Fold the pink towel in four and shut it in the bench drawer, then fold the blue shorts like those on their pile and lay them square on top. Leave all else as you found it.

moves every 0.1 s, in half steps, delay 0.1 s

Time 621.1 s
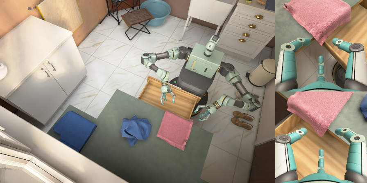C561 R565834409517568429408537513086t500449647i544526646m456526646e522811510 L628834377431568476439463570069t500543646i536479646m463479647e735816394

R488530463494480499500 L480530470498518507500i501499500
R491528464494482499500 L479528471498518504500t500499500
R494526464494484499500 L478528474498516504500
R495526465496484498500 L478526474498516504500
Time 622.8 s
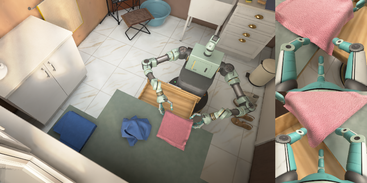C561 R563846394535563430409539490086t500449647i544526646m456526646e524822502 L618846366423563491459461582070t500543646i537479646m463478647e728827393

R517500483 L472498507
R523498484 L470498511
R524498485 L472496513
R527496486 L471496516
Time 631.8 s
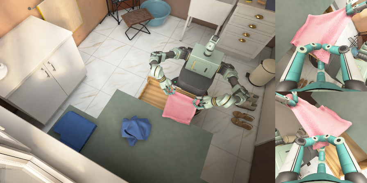C561 R567789408557577471424563519001t500491645i506498641m492507645e541778486 L608789386445577532443437553004t500511643i508498643m492495643e693780397

R485492554507500496500 L486492553507500496500
R485494561507500496500 L487494560507500496500
R485496567507500496500 L486494565507500496500
R486496568507500496500 L489496569507500496500
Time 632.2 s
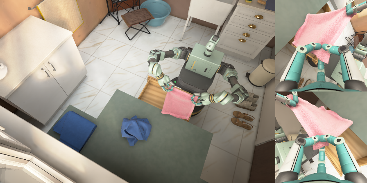C561 R565788417559576475427564522001t500491645i506498641m492508645e536778493 L605788395447577536441436550004t500511643i508498643m492495643e691780398

R489498569507500496500 L490498567507500496500
R492498566 L495498563507500496500
R497500562506500498500 L498498558
R500502557 L502500556
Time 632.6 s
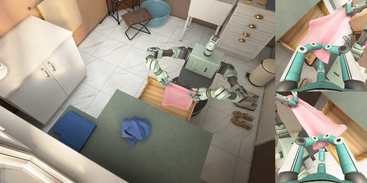C561 R563788427561576477428565524001t500491645i506498641m492508645e532780501 L603788405448577538440436547004t500511643i508498643m492495643e691781397

R502504553 L503504552
R502508550 L505510550
R502512550 L506512549
R504516549 L507516546e500526490
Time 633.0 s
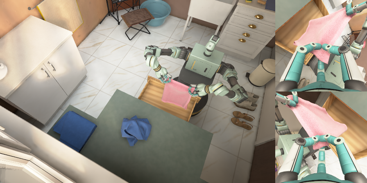C561 R563788434561576478428565525001t500491645i506498641m493508645e529781506 L603788412449577539440436547004t500511643i508498643m492495643e691782397

R505520547 L508518545
R505522545 L509520542
R507524543 L509522542
R509524542 L509524539
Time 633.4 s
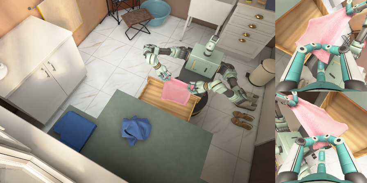C561 R563791442561576478428565525001t500491645i506498641m493508645e526785513 L604791420449577539440436547004t500511643i509498643m492495643e692786395

R509526539 L510526538
R509526536 L512526537
R509526534 L512524534
R511524532 L513524531
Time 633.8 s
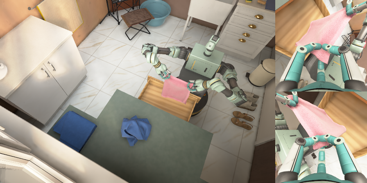C561 R564796448561576478428565525001t500491645i506498641m493508645e523790520 L605796427449577539440436547004t500511643i509498643m492495643e693790394

R510524531 L513524528
R510524528 L513522528
R510520525 L512520524
R508514519 L511514517
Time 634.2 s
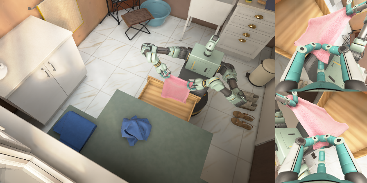C561 R565800453561576478428565525001t500491645i506498641m493508645e522793525 L606800431449577539440436547004t500511643i509498643m492495643e694792393

hold
hold
hold
hold
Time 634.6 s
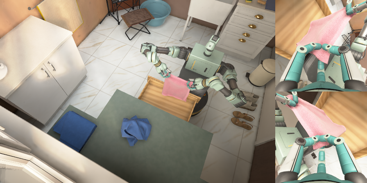C561 R566801455561576478428565525001t500491645i506498641m493508645e521794526 L607801433449577539439436547004t500511643i509498643m492495643e694793393

hold
hold
hold
hold
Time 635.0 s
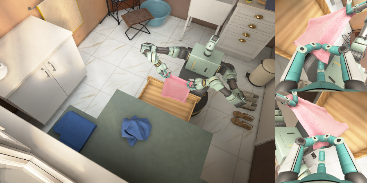C561 R566801455561576478428565525001t500491645i506498641m493508645e521794526 L607801433449577539439436547004t500511643i509498643m492495643e694793393

hold
hold
hold
hold
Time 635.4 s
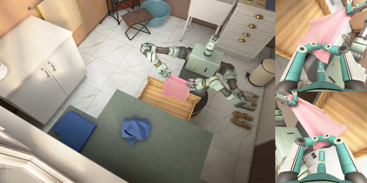C561 R566801455561576478428565525001t500491645i506498641m493508645e521794526 L607801433449577539439436547004t500511643i509498643m492495643e694793393

hold
hold
hold
hold
